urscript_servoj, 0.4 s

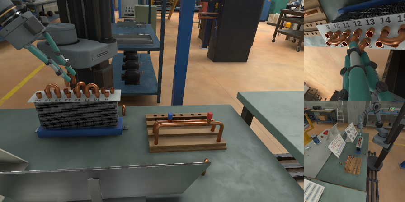R joints 28 -74 21 112 28 61 -55, 328 287 229, -35 43 -83, 71 -46 -53, 17. Torso joints 754. Base. Camera 773 774 483, -80 -34 -49, -41 91 3
servoj([0.4965, -1.2838, 0.3670, 1.9524, 0.4805, 1.0708, -0.9615])
rq_move(221)
set_torso([0.754])
set_base([0.000, 0.000, 0.0000])

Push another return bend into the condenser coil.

servoj([0.5031, -1.2901, 0.3854, 1.9665, 0.5008, 1.0376, -0.9746])
rq_move(229)
set_base([0.000, 0.000, 0.0001])
